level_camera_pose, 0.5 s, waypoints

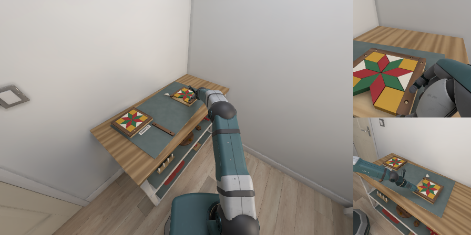R 127 602 826, -51 80 33, 65 10 76, 29, tips 15 16 124, 15 77 126, 6 43 74. Base. Camera 680, 0 71 71, 100 0 0
R532650457449580533565510576029t500500500i500500500m500500500 B500500500

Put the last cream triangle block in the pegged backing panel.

R533651457450580533565510575029 B525501515
